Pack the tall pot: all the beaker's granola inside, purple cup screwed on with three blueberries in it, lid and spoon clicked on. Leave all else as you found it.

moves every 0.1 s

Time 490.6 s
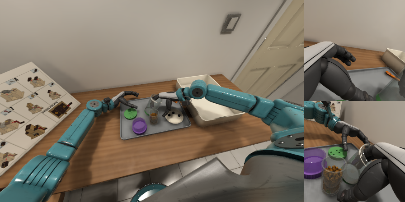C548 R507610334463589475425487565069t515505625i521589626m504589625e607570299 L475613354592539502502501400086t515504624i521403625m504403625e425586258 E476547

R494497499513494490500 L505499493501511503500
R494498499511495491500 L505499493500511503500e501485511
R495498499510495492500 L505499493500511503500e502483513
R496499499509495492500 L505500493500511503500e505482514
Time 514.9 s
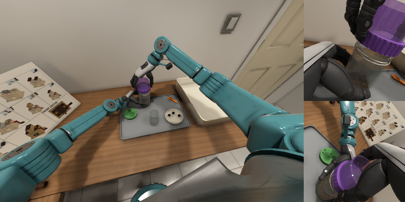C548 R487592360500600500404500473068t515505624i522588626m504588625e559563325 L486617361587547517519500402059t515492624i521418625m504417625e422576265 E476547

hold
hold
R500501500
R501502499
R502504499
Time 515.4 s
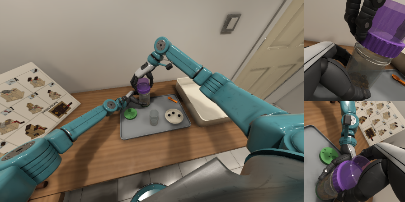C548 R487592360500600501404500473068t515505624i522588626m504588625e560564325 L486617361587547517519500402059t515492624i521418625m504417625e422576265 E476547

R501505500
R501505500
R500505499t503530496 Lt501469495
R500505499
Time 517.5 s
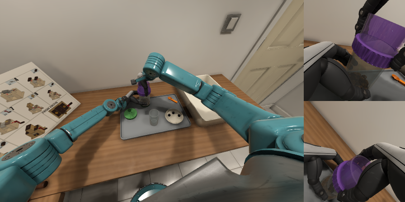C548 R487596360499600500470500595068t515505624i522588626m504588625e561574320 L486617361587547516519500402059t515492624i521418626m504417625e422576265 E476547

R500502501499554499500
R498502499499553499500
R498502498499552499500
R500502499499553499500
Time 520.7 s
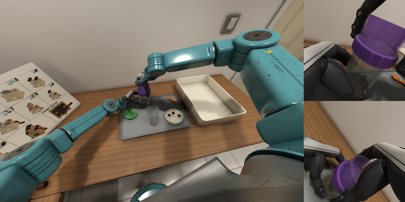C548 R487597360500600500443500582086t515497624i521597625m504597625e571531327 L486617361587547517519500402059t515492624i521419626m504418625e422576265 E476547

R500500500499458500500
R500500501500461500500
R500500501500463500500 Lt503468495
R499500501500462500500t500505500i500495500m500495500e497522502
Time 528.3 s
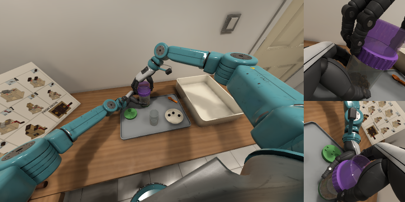C548 R487598360500600500403500474067t516505625i521587626m504587625e566546328 L486617361587547517519500402058t515492625i521419625m504419625e422576265 E476547

R500500500500515500500t503550487i499465493m501479496
R500500501500526500500t504551487m501480496
R500500501500535499500
R500500501500539500500
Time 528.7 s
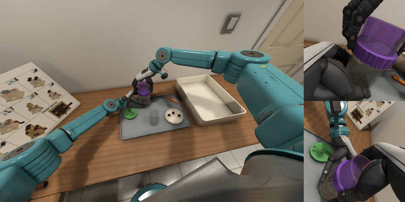C548 R487598360501600500401501514067t515505625i522587626m504587625e573543327 L486617361587547516519500402058t516492625i521419625m504418625e422576265 E476547

R500500500500540500500
R500501500499540500500
R499501500499541500500
R499501501500544500500
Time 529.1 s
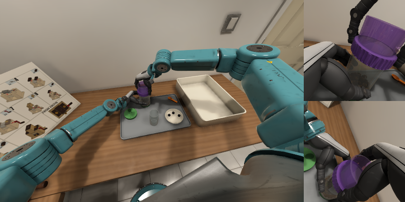C548 R487598360501600500425501566067t515505625i522587626m504587625e575539326 L486617361587547516519500402058t516492625i521419625m504419625e422576265 E476547

R500500501500549500500
R500500501500553500500
R500501501500556500500
R500501501500556500500e452501506
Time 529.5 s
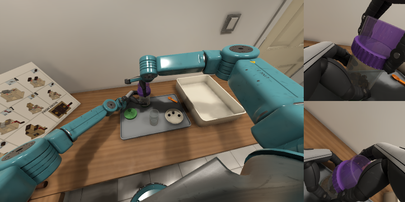C548 R487598361500600500492500600067t515505625i522587626m504587625e564540329 L486617361587547516519500402058t516492625i521419626m504419625e422576265 E476547

R500500501500556500500
R500500501500552499500
R501500500499547499500e457503497
R501501499499538500500e465494496
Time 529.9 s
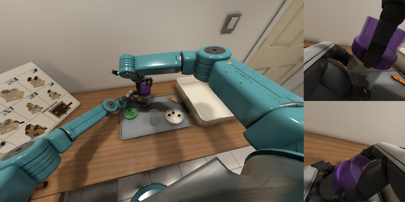C548 R487598361500600500559500581067t515505625i522587626m504587625e546541329 L486616361587547516519500402058t516492625i521419626m504419625e422576265 E476547

R500500499500530500500t506551487e473489495
R500500500500523499500e478489495
R500500500499518500500e483490496
R500500500499514500500
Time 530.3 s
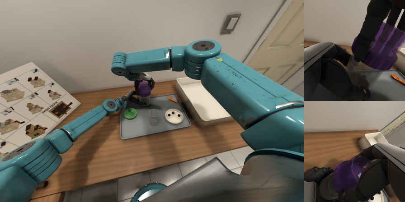C548 R487598361500600500581500559067t513505625i522586626m504587625e536537327 L486617361587547516518500402058t516492625i521419626m504418625e422576265 E476547

R500500500500511500500e490495497
R500500500500510500500t510551487
R500500500500510500500
R500500500500511500500
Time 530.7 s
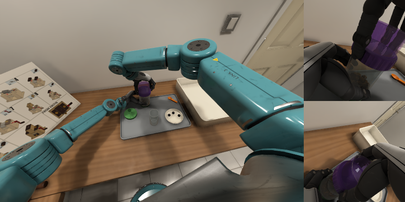C548 R487598361500600500588500547067t512505625i522586625m505587625e532536326 L486617360587547516518500402058t515492625i521419626m504418626e422576265 E476547

R500500500500511500500
R500500500500509500500t511551487
R500500500500506501500
R500500500500505501500
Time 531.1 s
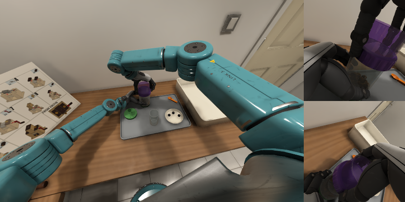C548 R487598361500600500592500539067t512505625i522586625m505587625e530538325 L486617360587547515518499402058t514491625i521419626m505418626e422576265 E476547

R500500500500504500500t513551487
R500500500500504500500
R500500500500505500500
R500500501500505500500 Lt507444480i499539488m500524493
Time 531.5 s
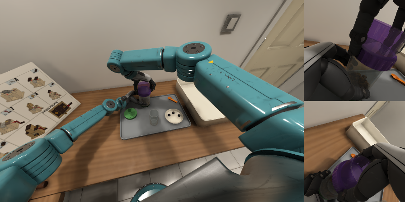C548 R487598360500600500594500534067t515505625i522586625m505587625e529538325 L486617360587547515517499402058t514491625i522419626m505418626e422576265 E476547

R500500501500505500500
R500500501500505501500
R500500501500505501500
R500500501500505500500
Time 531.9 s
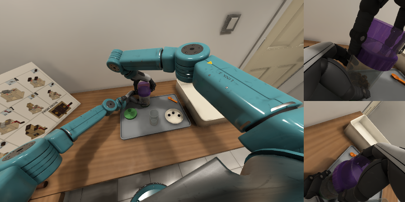C548 R487598361500600500595500530067t514505625i522586625m505587625e528539324 L486617360587547515517499402058t515491625i524419626m505418626e422576265 E476547

R500500501500505500500t513551487i497465493
R500500500500505500500
R500500500500505501500
R500500501500505501500
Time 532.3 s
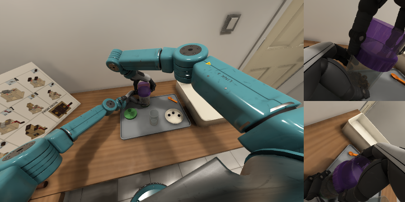C548 R487598360500600500596500526067t513505625i522586625m504587625e527539324 L486617360587547514517499401058t514491624i524419626m505417626e422576265 E476547

R500500500500499500500t515552486 L500500500500500500500t509444480m500525493
hold
R500500501500501500500
R500500501
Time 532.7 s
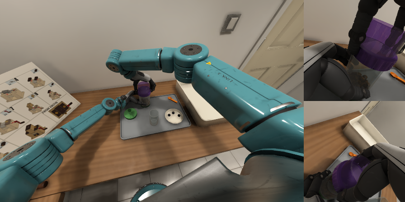C548 R487598360501600500596499529067t516505625i521586625m504586625e527539324 L486617360587548512515498401058t515491625i524419626m505417626e423576265 E476547

hold
R500500500500500500500 L500500500500500500500t509444480
hold
hold
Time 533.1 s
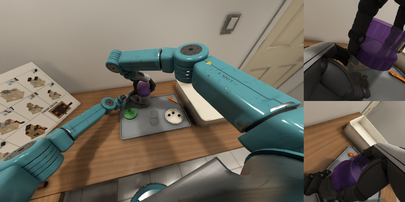C548 R487598360502600500595499531067t518505625i521586625m504586625e527539324 L486617360587548510513497401058t515491625i524419626m505418626e423576265 E476547

hold
Rt508540493i498473496m500485498 Lt507456489i496531493m499519496
Rt503514500i499491500m500495500 Lt502484499i498511499m500507499
Rt500499500i500501500m500501500 Lt500501500i501500500m500499500
Rt501499500i500501500 Lt500501500i502499500
Rt502499500i500502500m500502500 Lt500501500i501498500m500498500
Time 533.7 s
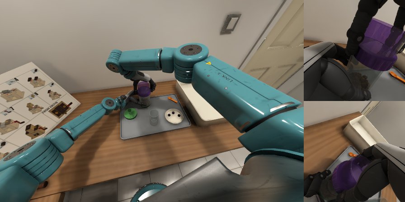C548 R487598360501600500595499530072t516501625i521588625m504588625e527539324 L486617360587548511514498401063t515494624i524417626m505416626e423576265 E476547

Rt502499500i500502500m500502500 Lt501501500i500498500m500498500
Rt501496500i500505500m500506500 Lt501504500i500495500m500495500
Rt499493500i500509500m501510500 Lt501508499i499490499m500491499
Rt499496500i500507500m501507500 Li498490499m499490499
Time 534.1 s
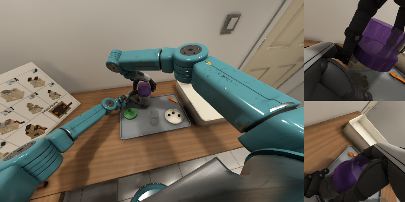C548 R487598360501600500596499529086t517496625i521596626m504596625e527539324 L486617360587548512515498401077t516500624i524409626m505408626e423576265 E476547

Rt499499500i500503500 Lt500503500i498495500m499495499
R500498500t499498500i500503500m500503500 L498500500t499501501i498497500m499497500
R500487501500502501500e498487500 L487498498501498500500t499503501i499496500m500496500
R500473501t499503500i500497500m500497500e499476499 L474496496t500502500i499498500m500498500
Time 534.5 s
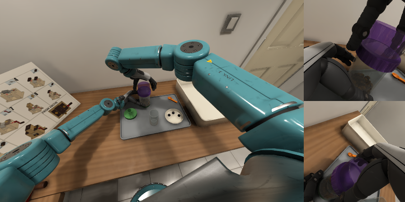C548 R487594360500600500596500528091t516494625i521600626m504599625e527537324 L482616359587548514517499401087t515504625i522403625m504402626e421576264 E476547

R500463501t499510500i500490500m500490500e499468497 L465493493501499501500t500502500i500498500m500498500
R502461499500498500500t500511500i500489500m500488500e502464496 L463489490500500503500
R514468493500490500500t500510500i500490500m500488500e521459499 L465479484499501511500t500501500i500499500e456464493
R529479486500482500500t500510500i500489500m500488500e543459502 L468469478497502518500e453439496
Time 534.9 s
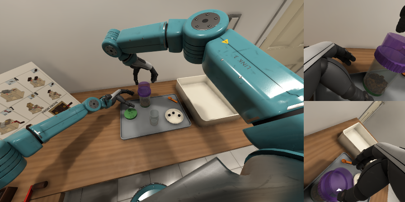C548 R491580359500600500593499537064t515506625i521586626m504585625e531522323 L467610354581557514516500401089t515505625i521401625m504402626e406569260 E476547

R542492479500477500500t500510500i500489500m500488500e559468504 L468462473497503522500e458422495
R549504475499475500500t500509500i500489500m500488500e566482503 L465461470496502524500e467423489
R547519475499474500500t500509500i500488500m500489500 L461464468496502527500e474434482
R543531476499473500500t500509500i500494500m500495500 L460470465496503529500e479446477
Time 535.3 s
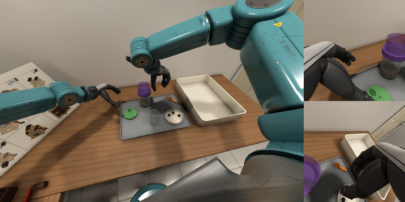C548 R510584349500600501574500567038t515518625i521571626m504570625e557513325 L451596341556582508514500401089t515505625i521401625m504402626e391539255 E476547

R537540479499473500500t500503500e551520500 L458484463496503529500e484459478
R532545482499474500500t501515496i500488497m500493498 L457498463495503529500e487469478
R530548484499476500500t500503500i500497500m500498500e541529498 L458511464495503528500e489480480
R528546484500477500500t500511498i500493499m500497499e543538494 L459517465496503526500e491487482
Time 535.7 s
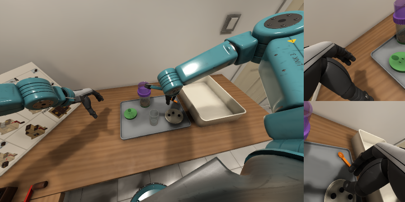C548 R524603342500600500544500590023t516527624i521565625m504566625e577522324 L432596325520598501510499401089t515505625i521401625m504402626e385525245 E476547

R523538487500481500500t499497501i500504501m500502501e540540491 L466518471497502522500
R517526491500486500500e529529490 L476513480497502516500
R509514495500493500500e517517493 L487508489498501509500
R503505499e507508497 L495503496
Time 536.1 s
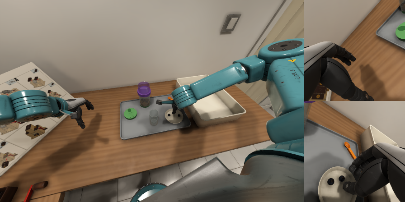C548 R530613338500600500528500596027t515526624i521568625m504568625e589535321 L422601317501600498509498400089t515505625i521401625m504402626e382524241 E476547

Ri500501500e501499500 L499500500
R500501500500500500500
R500500500
R500500500
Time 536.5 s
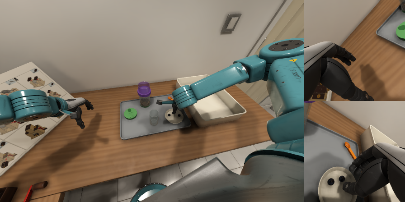C548 R530613338500600500528500596028t515525624i521568625m504568625e590535321 L422601317500600498509498400089t515505625i521401625m504402626e382523241 E476547

R500507500500499500500e500507500
R499515500500498500500e500515500
R499519500e498516501
R500519500t500502500i500498500m500498500
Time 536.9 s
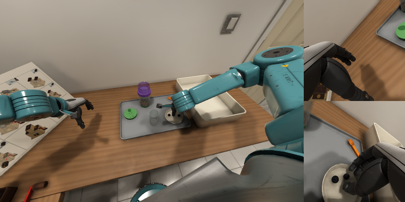C548 R530619338500600500526500596028t515525624i521568625m504568625e589539321 L422601317500600498509498400089t515505625i521401625m504402626e382523241 E476547

R500515500t500505500i500495500m500495500
R500510500m500495500
R500505500t500504500i500495500m500495500
R500502500t500504500i500495500m500495500
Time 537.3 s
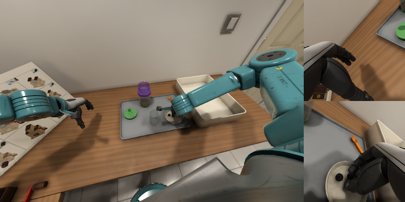C548 R530622339500600500526500596017t515530624i521563625m504562626e588542321 L422601317500600498509498400089t515505625i521401625m504402626e382523241 E476547

Ri500495500m500495500
Rt500504500i500494500m500495500
Rt500504500i500494500m500495500
Rt500499500i500499500m500494500
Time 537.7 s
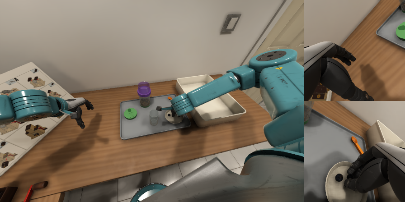C548 R530622339500600500526500596010t515533625i521558626m504556626e588542321 L422601317500600498509498400089t515505625i521401625m504402626e382523241 E476547

Rt500502499i500497499m500499499
Rt501506498i500496498
hold
Rm500499500
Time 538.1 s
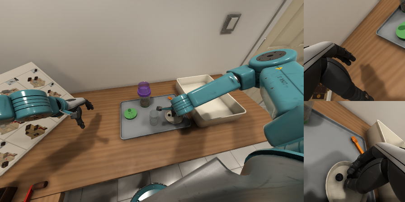C548 R530622339500600500526500596009t515533624i521558625m504556625e588542321 L422601317500600498509498400089t515505625i521401625m504402626e382523241 E476547

R500500500
R499490501
R497476502
R489463506
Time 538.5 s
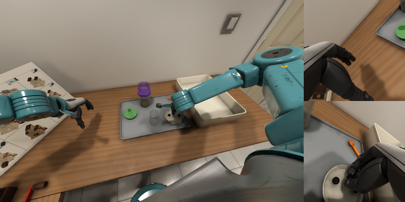C548 R529616339500600500526500596009t515533624i521558625m504556626e589540321 L422601317500600498509498400089t515505625i521401625m504402626e382523241 E476547

R480456510e487476505
R473452514
R470450515
R468450516
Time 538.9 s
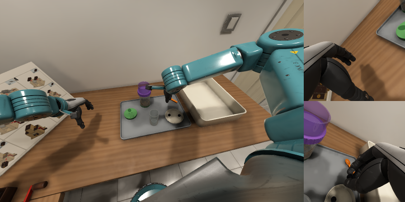C548 R518595345500600500526500596009t515533624i522558625m504556626e583530323 L422601317500600498509498400089t515505625i521401625m504402626e382523241 E476547

R466452517
R460460520e463479507
R454470523501499500500e457481507
R452483524
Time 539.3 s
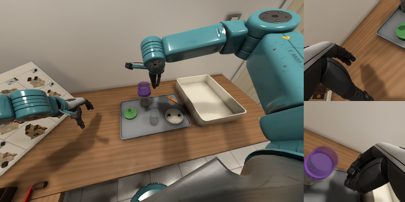C548 R500580353500600500526500597009t515533624i522558625m504556626e568521326 L422601317500600498509498400089t515505625i521401625m504402626e382523241 E476547

R453494524
R464505518
R478511511
R491510505
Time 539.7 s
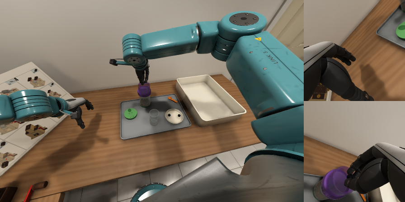C548 R487582359500600500526500597009t515533624i522558625m504556626e553522327 L422601317500600498509498400089t515505625i521401625m504402626e382523241 E476547

Rm500498498
R501501501
hold
hold
